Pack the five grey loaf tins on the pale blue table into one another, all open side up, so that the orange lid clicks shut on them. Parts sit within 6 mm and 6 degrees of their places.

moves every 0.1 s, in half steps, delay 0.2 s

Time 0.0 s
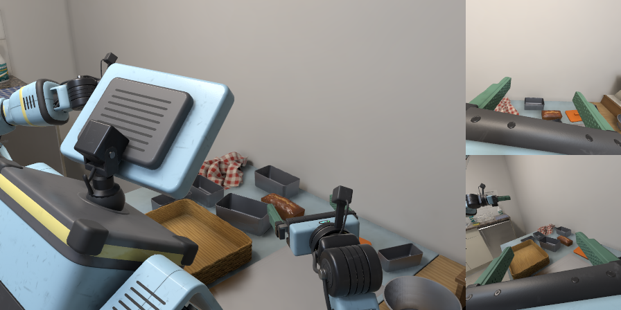C525 R531612442480507598598494521110e543678357 L451590563583506555554507416110e332612533

hold
R500494500e499490489 L500494500e496486492
R498480499e496468475 L499478497e492458480
R499462497e494448466 L497460495e489430471
R499450497501500498500e494436466 L497450497501500498500e488412460
R500448500e496434469 L497448501e491400453
R500452500e494438475 L499452502e496396450
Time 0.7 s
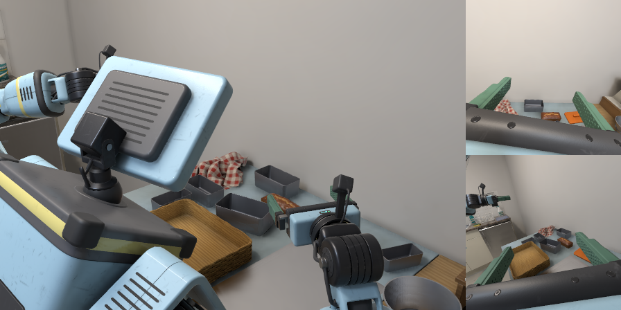C525 R531605442480506598598494521110e542671353 L451583562584506555554507416110e331604529

R502462501e491450478 L501462503e501402454
R504480501499500502500e487468483 L501480503499500502500e504416461
Re490484486 L503498505e506446468
L501506503
R499500502
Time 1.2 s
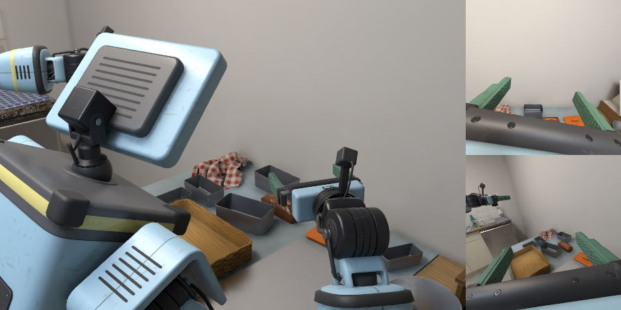C525 R531595442480507598598494521110e540656346 L451573563584506555554507416110e330577516

hold
hold
hold
L503498499
L503498497499502497500
L506498496499504497500e499502502
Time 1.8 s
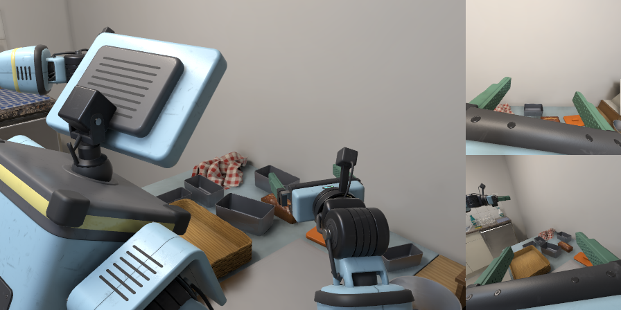C525 R531596442480507598598494521110e540656345 L451574563584506555554507416110e330575515

L506498494501506496500e501502504
L509498491502510494500e499508508
L511498487500512494500e498514512
L511500487500514494500e498514512
L515498482501516492500e499516515
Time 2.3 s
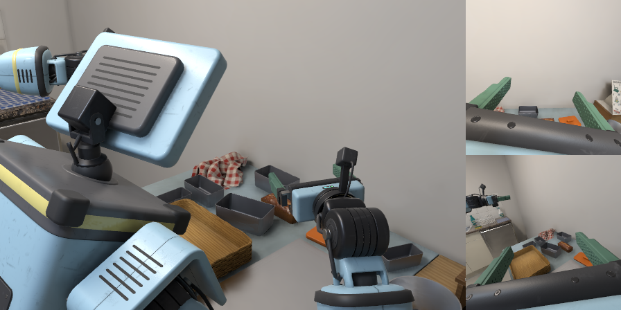C525 R531596442480507598598494521110e540656345 L453574561587503549549505413110e330576516

L515502480501518492500e499520516
L515504475501520492500e499522516
L513508473500522494500e498524518
L512512470499522496500e497526520
L511516468499524497500e497528520
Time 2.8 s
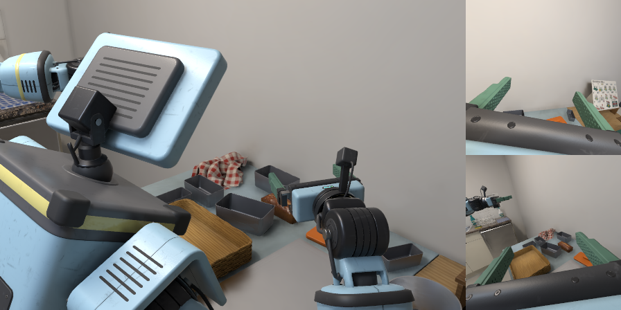C525 R531596442480507598598494521110e540656345 L457574555594496534534503406110e330581520

L509522467498526499500e497532520
L507528466497526501500e497534520
L505534466497524503500e497534520
L503542467497524508500e497538520
L501550471496524511500
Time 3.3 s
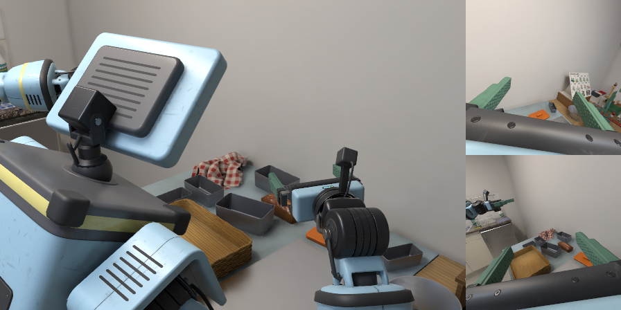C525 R531596442480507598598494521110e540656345 L460580546599496511512501401110e329589525

L498558474497522514500e498540518
L495562477497518516500e499542516
L493566483497514520500e499540515
L491570489499512523500e499542515
L489574496499508523500e498544512
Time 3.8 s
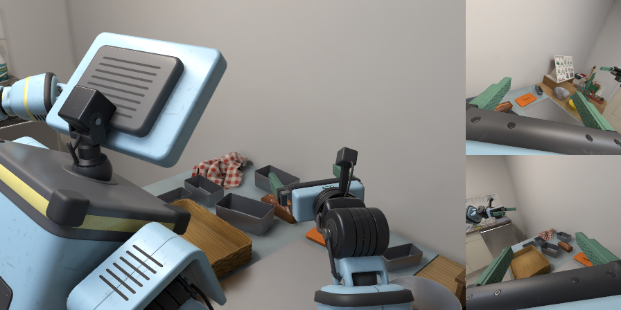C525 R531596442480507598598494521110e540656345 L459596539599508492492498400110e329599530

L488578504498502525500e499544510
L486578510497498527500e499540508
L484576518500494525500e500540506
L483574526500490525500e498542506
L481574532500486525500
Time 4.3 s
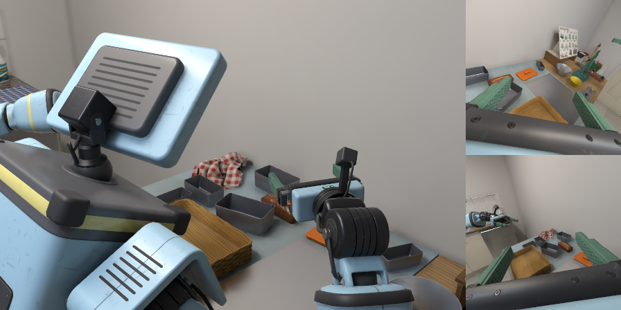C525 R531595442480507598598494521110e540655345 L456617540595530489490494401110e329612534

L480570535501482523500
L479562537501480522500
L478560541499478521500
L477556545500476519500
L477550545501474515500
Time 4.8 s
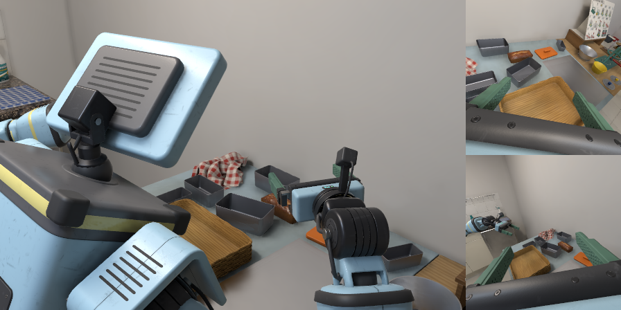C525 R531596442480507598598494521110e540656345 L450636550586550503508493401110e329624535

L475544542502474513500
L475538542502474513500
L476532540501474511500
L477528537502476507500
L478524533503478505500e502530494
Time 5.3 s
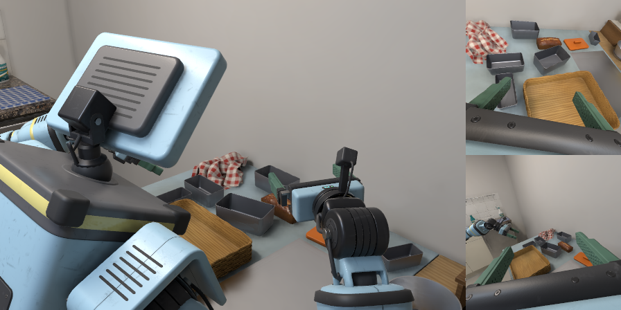C525 R531596442480507598598494521110e540656345 L443648562576561523532496405110e328632534

L480518527503480505500e501522496
L482516523501482504500e501512498
L485514518501486504500e501514498
L489508515501488503500e501508498
L492504512502492501500
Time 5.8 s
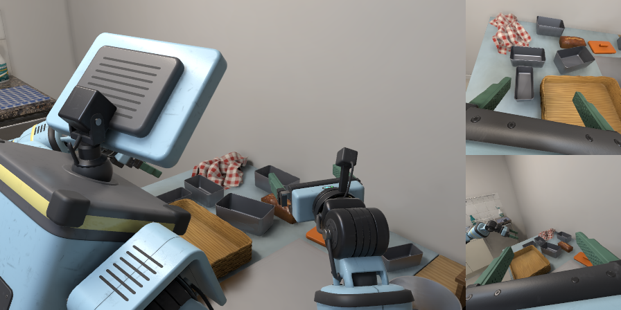C525 R531596442480507598598494521110e540656345 L438654570567564538550499413110e328638533

hold
L499502502500498500500
hold
L500500500
hold
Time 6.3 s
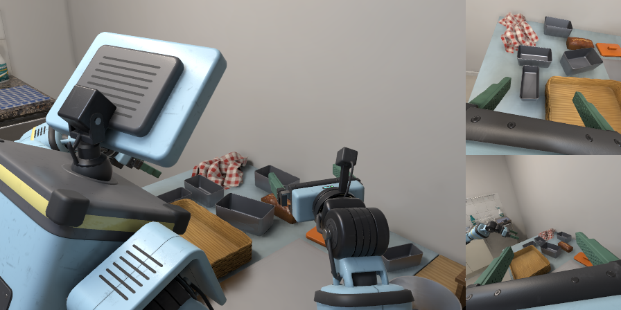C525 R531596442480507598598494521110e540656345 L436655572564564542555500416110e328639532

hold
B500502497
B500506491
B500510484
B500515478
B500519472
B500522467
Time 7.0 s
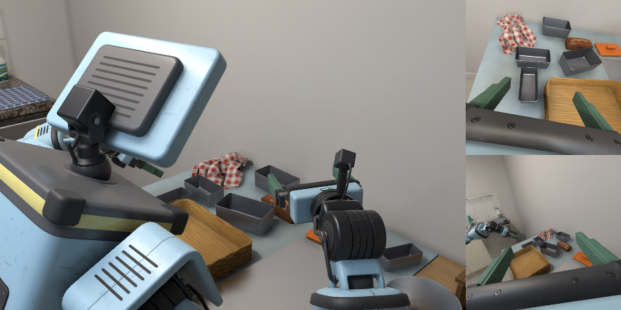C525 R530596441482507598598494518110e536656344 L439655573565564540552500415110e330639536

B500525462
R500500500 B500528458
B501531454
B501533450
B501535447
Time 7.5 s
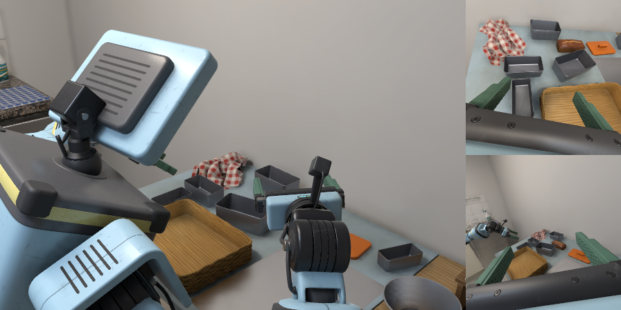C525 R524596434496506600600494505110e517656338 L451655578570564531540500409110e338639556

B501536446
B501536445
B501537444
B501537444
B501536445
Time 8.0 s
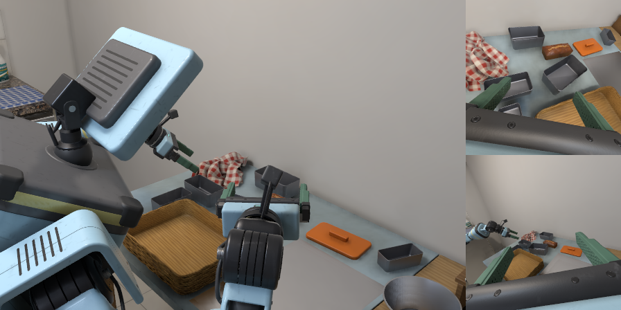C525 R512595427516506599599494484110e486656333 L471655582575564516521500402110e355639583

B501535447
B501534449
B501531452
B501529456
B501527460
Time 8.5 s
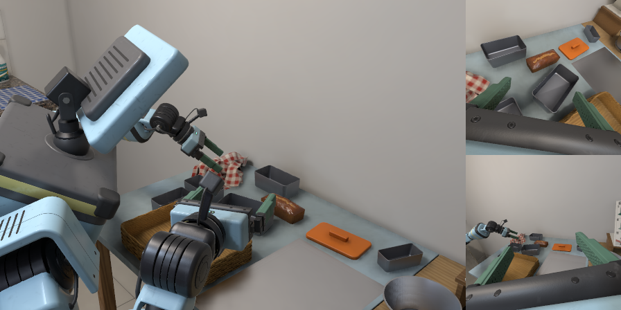C525 R500595422536507593593494464110e455656336 L491655582577564500500500400110e379639607

B500523466
B500519471
B500516476
B500512482
B500507488
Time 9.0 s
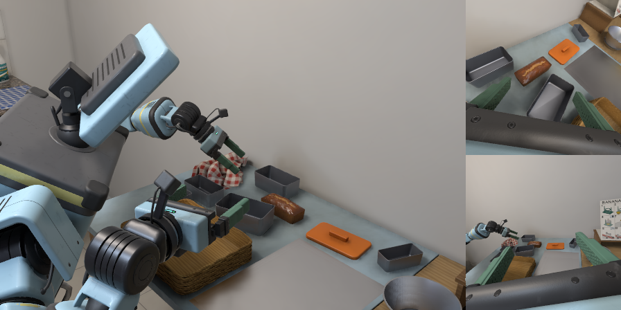C525 R491595420549507587587494451110e434656341 L505655580576564489486500401110e398639621

hold
hold
hold
hold
hold
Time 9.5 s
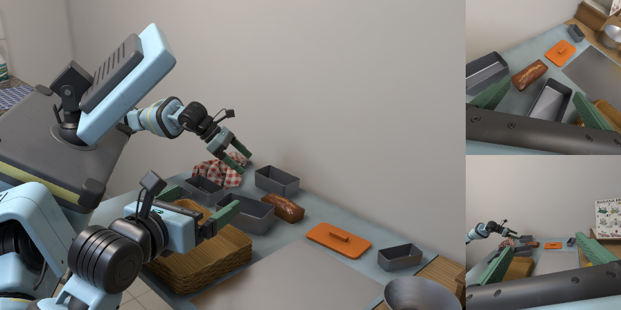C525 R488596419553507585585494448110e428656343 L509655578575564486482500402110e403639624

L511510523500508500493
L522520547499518497480
L532530570499526497500
L536534582498530499486
L539534587499532497500
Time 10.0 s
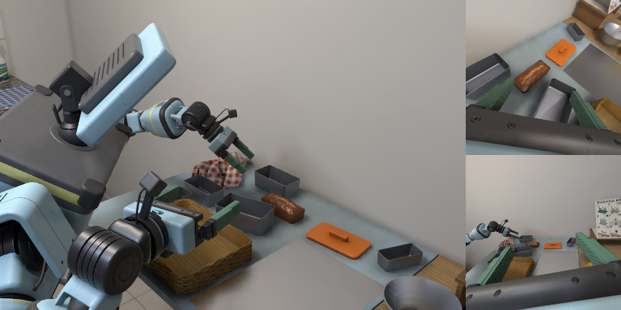C525 R488596419552507585585494448110e428656343 L512657583575564481475500403092e402643623

L539534587501532496488
L534532581501528498500
L532528574501526498500
L531526565501524496488
L527524558501522498500
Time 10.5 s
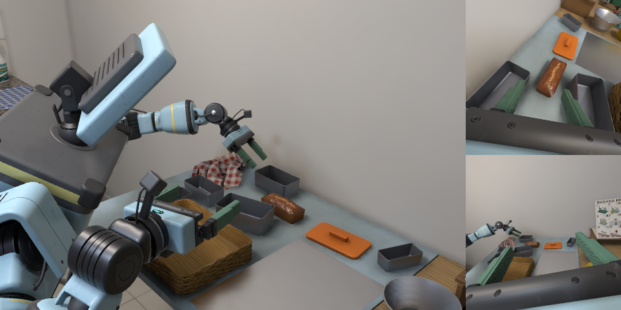C525 R488596419553507585585494448110e428656343 L521667607567563460449499414066e409644622

L525522557501520498500
L524520554501518498494
L520518547501516498500
L518516542503514499500
L511510529502508501500
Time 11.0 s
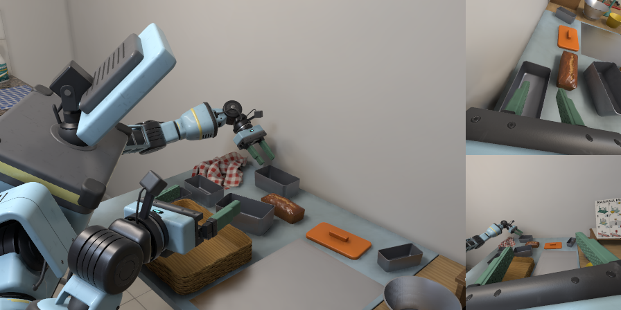C525 R488596419553507585585494448110e428656343 L528674623558561446432500427048e430650615

hold
L501502504502500501500
hold
L499502502
hold
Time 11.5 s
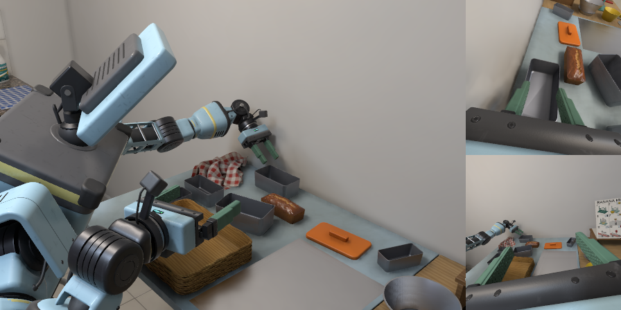C525 R488596419553507585585494448110e428656343 L531676629554561442427500432048e443645611

L504508493
L515524482
L522536473
L521536475
L518534479
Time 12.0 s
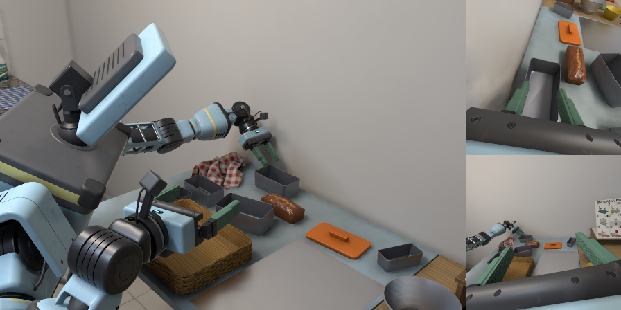C525 R488595419552507585585494448110e428656343 L532679627554561442427500432048e443647610

L513530485
L510522489
L506510496
L502504501500500500517
hold
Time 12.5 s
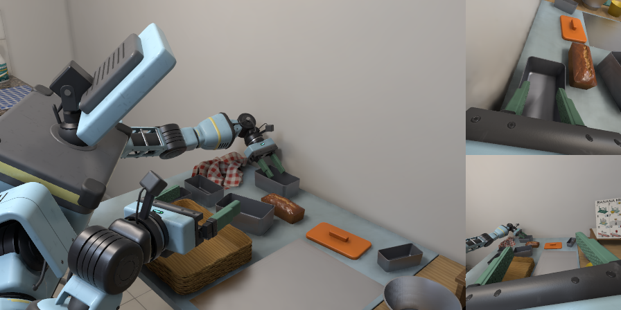C525 R488596419552507585585494448110e428656343 L537687622554561442427500432048e446650607

hold
hold
hold
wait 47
L500472500
L499442497
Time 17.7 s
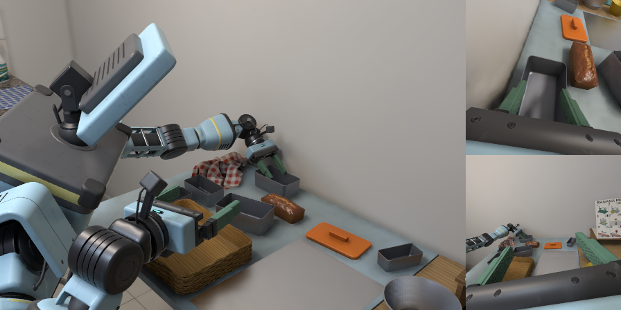C525 R488596419552507585585494448110e428656343 L537688622554561442427500432059e446650607

L494420492500498500500
L489418482
L482432466500496500500
L474452451498492499500e437520525
L467468441498490499500e430520525
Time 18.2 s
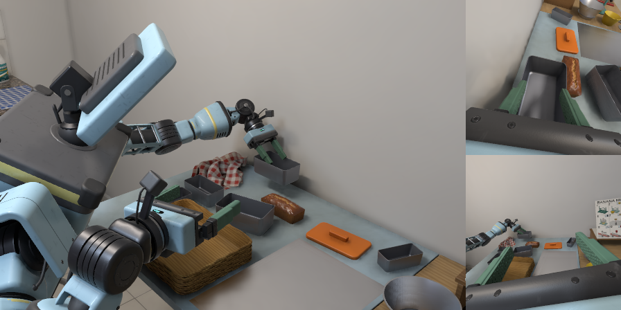C525 R488596419552507585585494448110e428656343 L536670619555561443428500431059e441648611

L462482430498490499500
L457494420497488501500
L452498410499486502500
L449498405500486500500
L448500403498486499500
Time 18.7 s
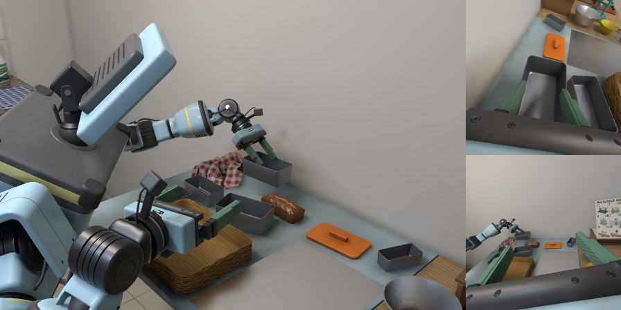C525 R488596419552507585585494448110e428656343 L526664600560562449436500423059e421650618

L449500405498486499500e449464515
L451498406500488500500e465474509
L451498406500488500500e477484505
L460498423498488499500e487496502
L473498449498492499500
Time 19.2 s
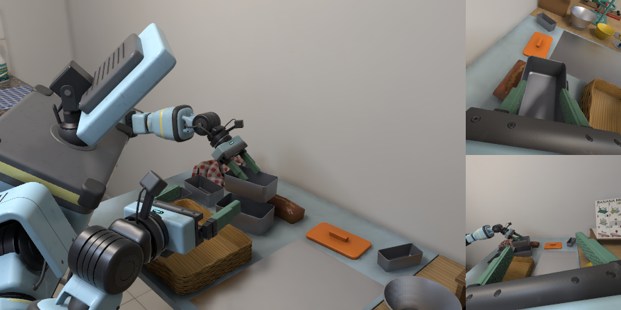C525 R488596419552507585585494448110e428656343 L512664573567562458446501416059e405641623

L485500474
L496498492
hold
hold
L509512511
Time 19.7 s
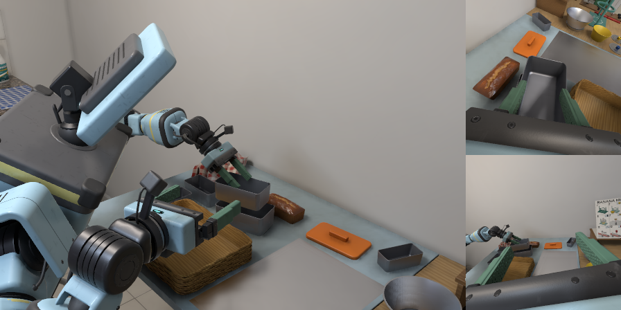C525 R488596419552507585585494448110e428656343 L507664564569561461451500413059e403641624

L515524520
L511528516
L504528508
L500526500
L501528498
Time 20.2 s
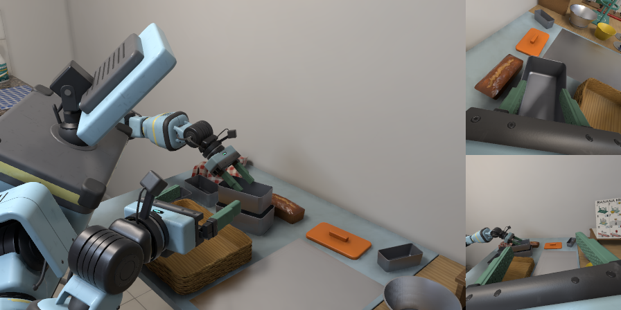C525 R488596419552507585585494448110e428656343 L509669567569561461450500413059e403642623

L500534500
L500538500
L498540499
L500536500
L500536500
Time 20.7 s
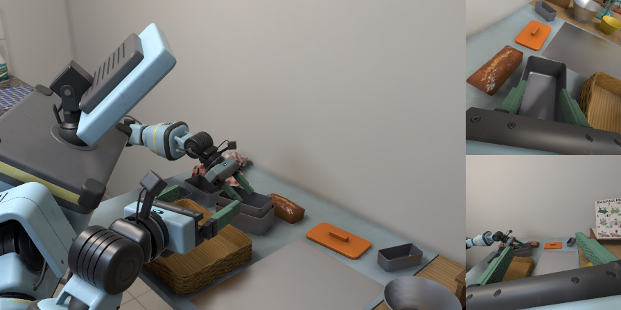C525 R488596419552507585585494448110e428656343 L510679567569561461451500413059e402648622

L500532500
L498520499
hold
hold
hold
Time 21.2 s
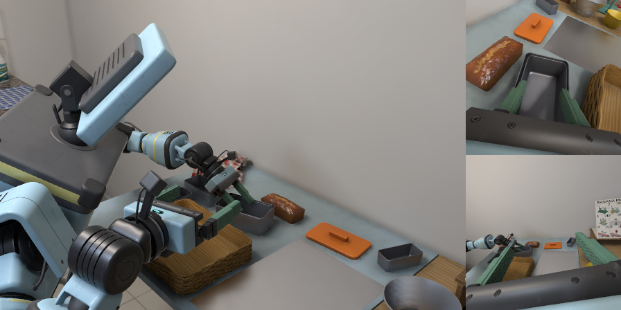C525 R488596419552507585585494448110e428656343 L509686567569561461450501413059e401653620

L500502500499500502490
hold
hold
L500500500
L500488500e503486505
L500466500
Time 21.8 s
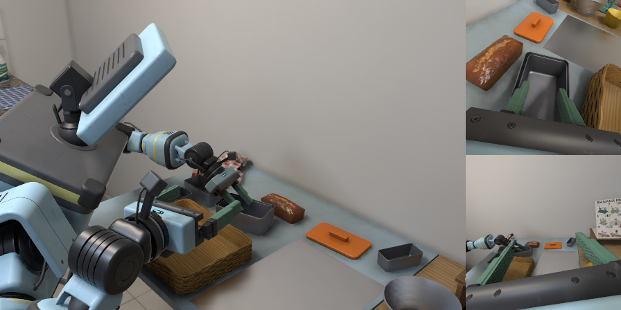C525 R488596419552507585585494448110e428656343 L509686567569561461450500413049e401653620

L507446504500504500497
L522436509500512500500
L539448517501520503497
L549472523501528503500
L555490525502532501500
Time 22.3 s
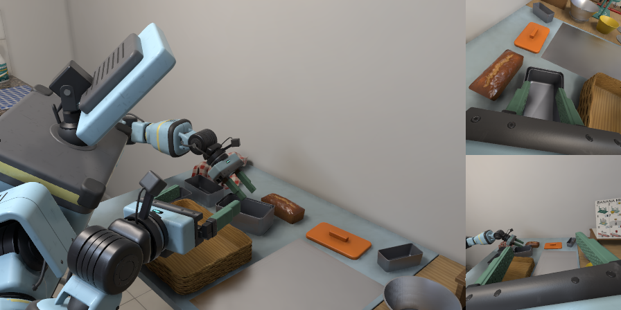C525 R488595419553507585585494448110e428656343 L513674568566562457446500416043e405646622

L558496523502534501500
L556496523502534501495
L553496524502532501500
L546498522502526501500
L535498516502520501500
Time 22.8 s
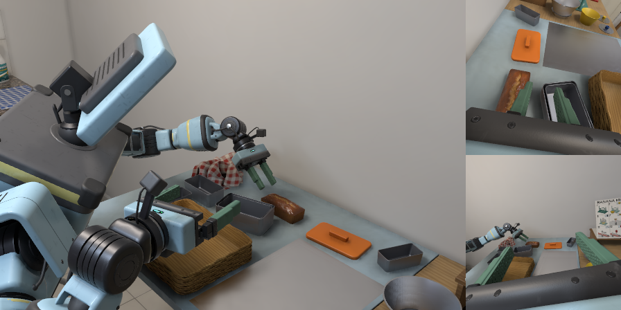C525 R488596419553507585585494448110e428656343 L527672575549563440423500436038e424655615

L520498511502512501500
L509498505
hold
hold
hold
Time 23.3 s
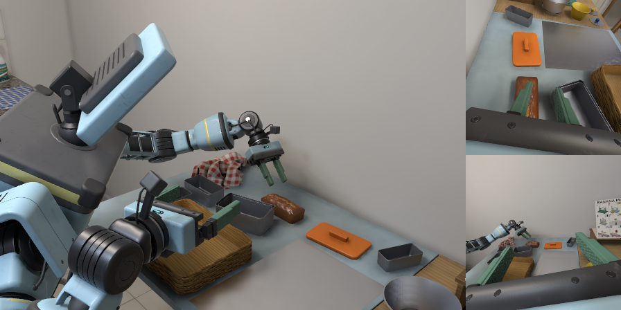C525 R488596419552507585585494448110e428656343 L534671578540564435415500447038e438656609

B492502505
B479506514
B465510523
B453514530
L495498503 B447516535
B445516536
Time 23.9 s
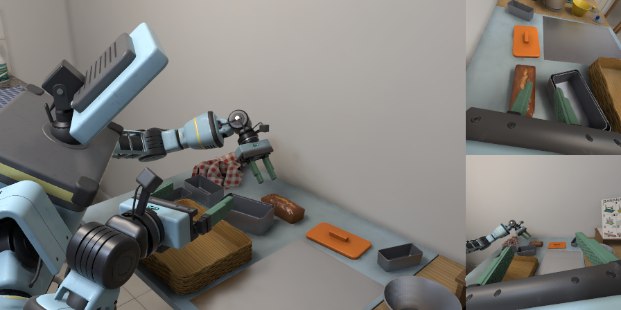C525 R483596425549507587587494451110e425656347 L522672585542565436417499444038e424656613

B447514534
B455512529
B466510523
B480506514
hold
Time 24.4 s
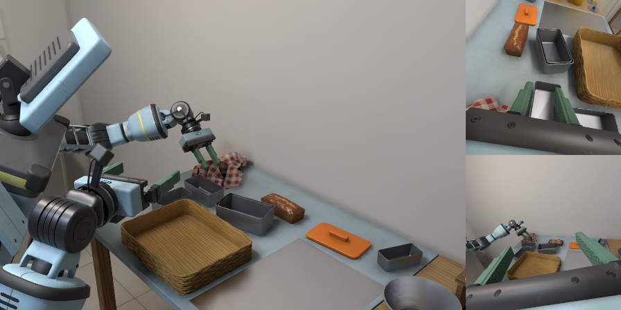C525 R458595444538506592593494463110e412656359 L477671609551564442425500434038e377656623

hold
hold
hold
hold
hold
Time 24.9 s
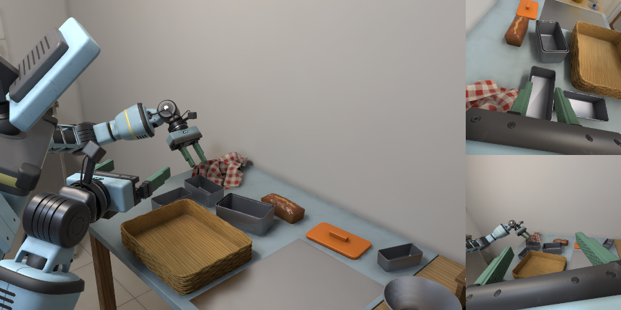C525 R456596447535507593593494465110e410656361 L470672612552564444427500432038e369656624

hold
L504520495
L508538490
L511548487
L511548487
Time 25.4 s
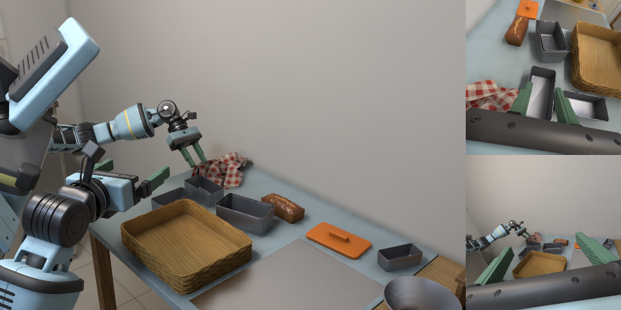C525 R455596447535507593593494465110e410656361 L470673612552564444427500432038e369657624

L513546485
L513536485
L513528487
L510524489
L506514494
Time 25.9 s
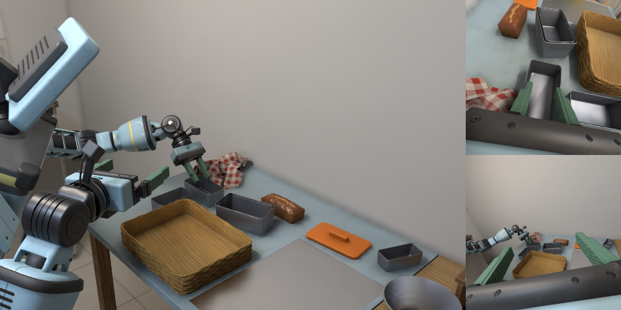C525 R455596447535507593593494465110e410656361 L473685608552564444427500432038e370662621

L501506498500500500515
hold
L500502500
hold
hold
